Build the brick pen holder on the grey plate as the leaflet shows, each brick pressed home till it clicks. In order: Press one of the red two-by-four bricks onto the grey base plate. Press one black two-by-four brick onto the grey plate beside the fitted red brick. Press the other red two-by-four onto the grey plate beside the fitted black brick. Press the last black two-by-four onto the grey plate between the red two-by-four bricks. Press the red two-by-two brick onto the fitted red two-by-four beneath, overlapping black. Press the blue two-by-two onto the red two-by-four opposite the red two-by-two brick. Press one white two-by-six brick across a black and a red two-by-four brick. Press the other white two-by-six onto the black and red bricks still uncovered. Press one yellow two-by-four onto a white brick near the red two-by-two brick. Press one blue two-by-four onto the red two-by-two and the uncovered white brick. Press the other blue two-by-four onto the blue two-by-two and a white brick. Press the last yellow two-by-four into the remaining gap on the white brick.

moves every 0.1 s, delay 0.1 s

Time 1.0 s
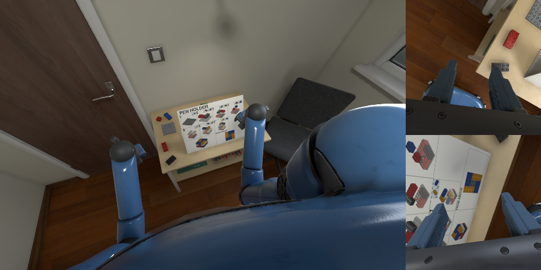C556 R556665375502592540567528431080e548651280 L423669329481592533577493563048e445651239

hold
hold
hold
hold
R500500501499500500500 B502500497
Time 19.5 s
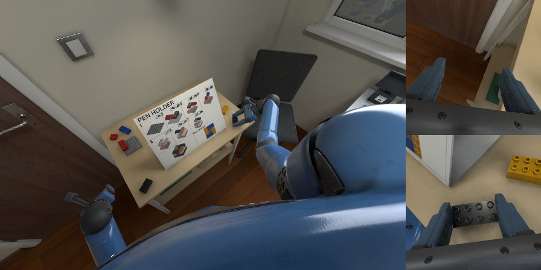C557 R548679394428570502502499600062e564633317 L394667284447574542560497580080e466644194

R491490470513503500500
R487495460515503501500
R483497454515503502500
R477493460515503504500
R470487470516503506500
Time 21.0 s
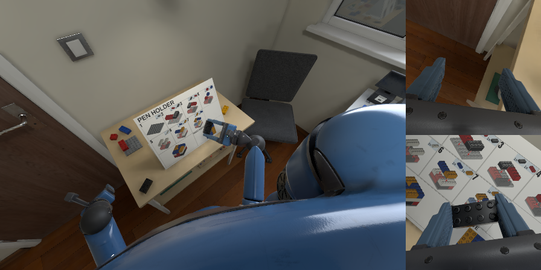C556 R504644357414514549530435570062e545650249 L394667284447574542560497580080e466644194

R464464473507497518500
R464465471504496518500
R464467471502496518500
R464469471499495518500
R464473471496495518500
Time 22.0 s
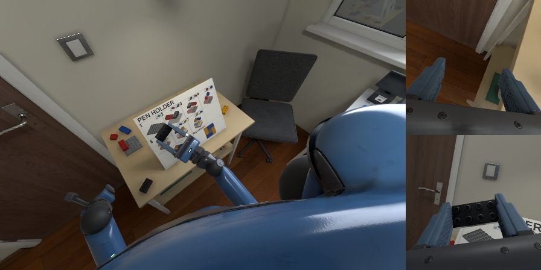C556 R463614329418462543555467577062e565648246 L394667284447574542560497580080e466644194

R448518494487502496500
R449520499488506495500
R454522504487509494500
R459525509486510493500
R465529511485508493500
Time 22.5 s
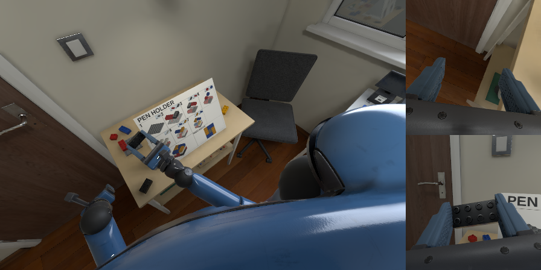C556 R435623327420478556560484579062e554652262 L395667284447574542560497580080e466644194

R469530511484506493500
R472531510483505491500
R474532510484505490500
R477532511485505490500
R479532513485505489500
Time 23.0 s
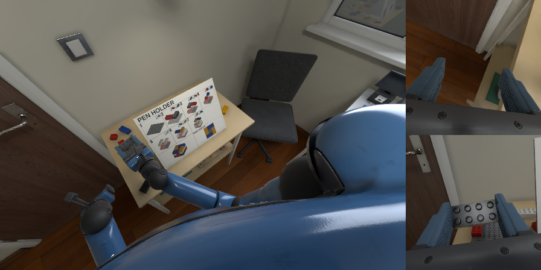C556 R418640332427509568568497573062e535651269 L394667284447574542560497580080e466644194

R481531517485505489500
R483529521485505489500
R485528521486505488500
R486528518486505487500
R487527514486504487500
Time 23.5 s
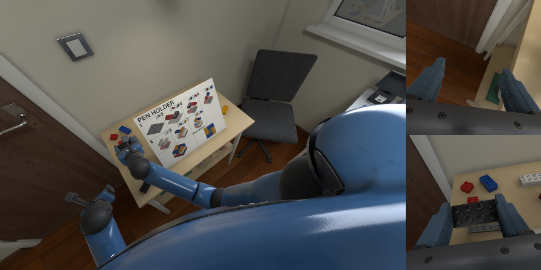C556 R408657342439542567574501567062e518646276 L395667284447574542560497580080e466644194

R489526511486502488500
R492522507488502490500
R495518503491501492500
R498513501495500495500
R500508501
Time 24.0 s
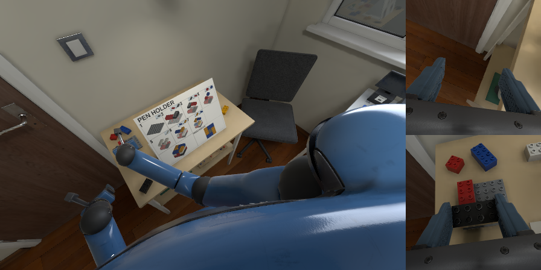C557 R402670347454568557578500563062e503638283 L395667284447574542560497580080e467644194

R500504500
hold
hold
hold
hold
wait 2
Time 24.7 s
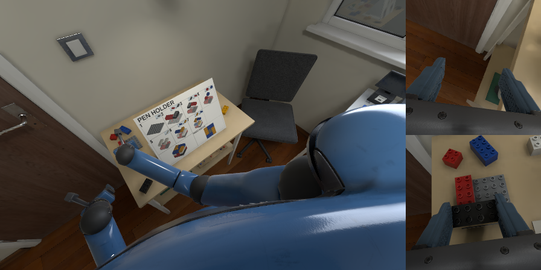C556 R402673347455569556578500563062e502638284 L394667284447574542560497580080e466644194

R500499500
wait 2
R501501500
R501504500
R501509500
R500511500
R500510500
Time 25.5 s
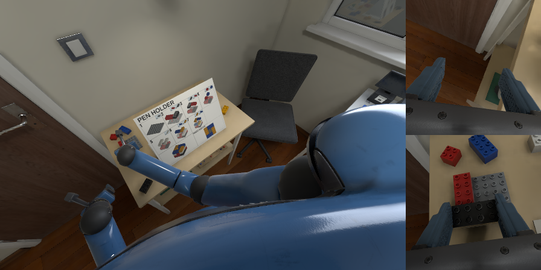C556 R402675347455569556578500563062e503638284 L394667284447574542560497580080e466644194

R500507501
R500505501
R500505500
R500510500500500499500
R500514500499500499500
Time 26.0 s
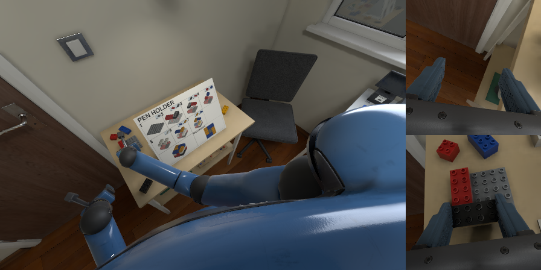C556 R402679348455569556578500563062e503638284 L394667284447574542560497580080e466644194

R500516500498500499500
R501518500498500498500
hold
hold
R501508500499500499500
R501501500500500500511
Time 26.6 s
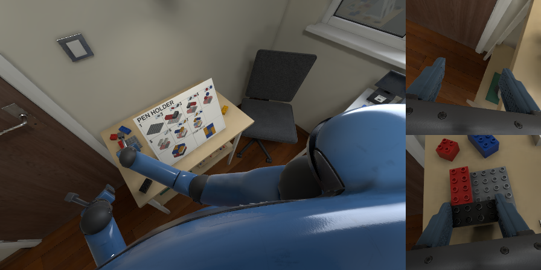C556 R401680349454569556578500563062e501638285 L394667285447574542560497580080e466644195

R501499499
hold
hold
R500499500
hold
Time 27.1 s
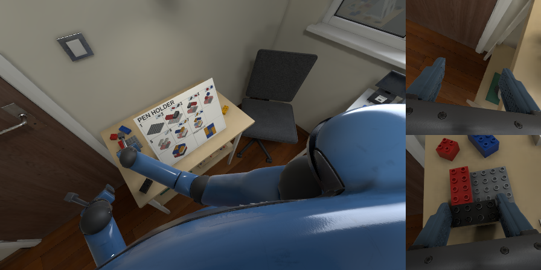C556 R402680348454569556578500563073e503638284 L394667284447574542560497580080e466644194

R500499500
R500493500
R500486500499500499500
R500485500
R500489500
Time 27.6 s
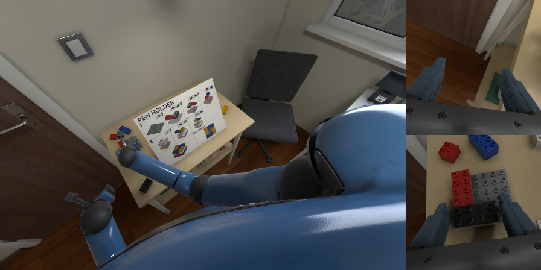C556 R402677348455569556578500563073e502638284 L395667284447574542560497580080e466644194

hold
hold
R501500500500500500460
R501499500500500500460
R500499500500500500460
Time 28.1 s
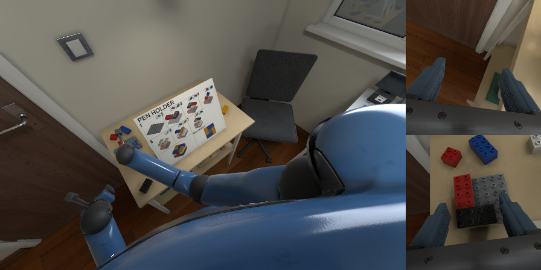C556 R402674348455570556578500563073e502638284 L395667284447574542560497580080e466644194

hold
R500500500500500500460
R500500500500500500466
hold
hold
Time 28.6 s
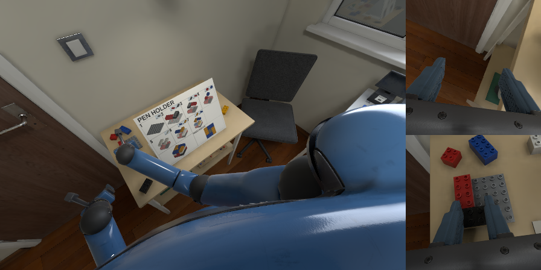C556 R402674348455570556578500563029e502638284 L395667284447574542560497580080e466644194

hold
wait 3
R501501500
R501505500
R500510500
R500514500
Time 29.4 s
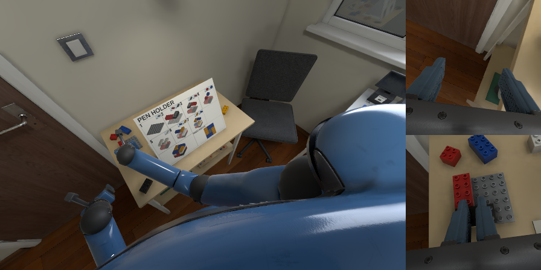C556 R402675348455570556578500563014e502638284 L394667284447574542560497580080e466644194

R500515500499500499500
R500517499498500498500
R500519500
R501520500
R501520500497500497500
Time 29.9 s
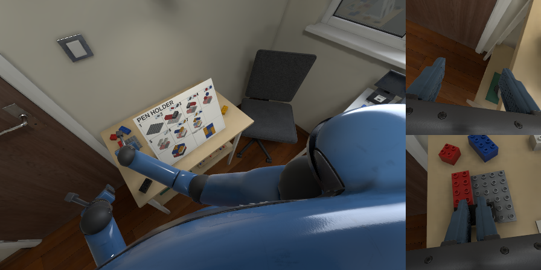C556 R401677349454569556578500563014e500637285 L394667285447573542560497580080e465644195

hold
hold
R501509500499500498500
R500499500500500500534
R497487501502500501500
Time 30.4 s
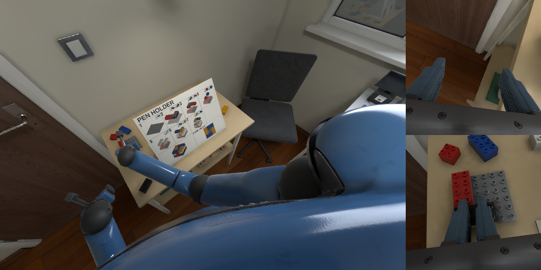C556 R402677348455569557578500563014e501638284 L394667284447574542560497580080e466644194

R493475502506499503500
R488467503510498506500
R484465503514497508500
R480464502516496509500
R479466499516495509500
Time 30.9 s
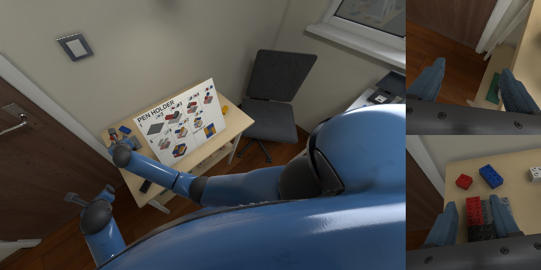C556 R396662349447553566576496565048e501638283 L394667284447574542560497580080e466644194

R479466495515494509500
R480465492515494509500
R482463491516494509500
R485463492516493509500
R490462494515493509500
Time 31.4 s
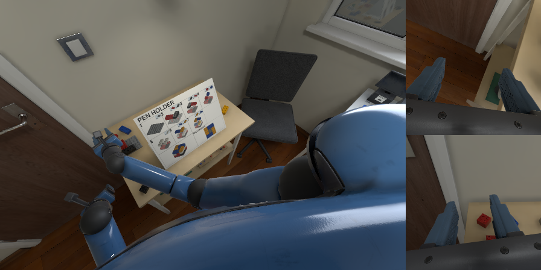C556 R385642346433523570570488571048e500637280 L394667284447574542560497580080e466644194

R494461496515493509500
R498460498516494509500
R501459499516494508500
R504460499516493508500
R508460500515492508500
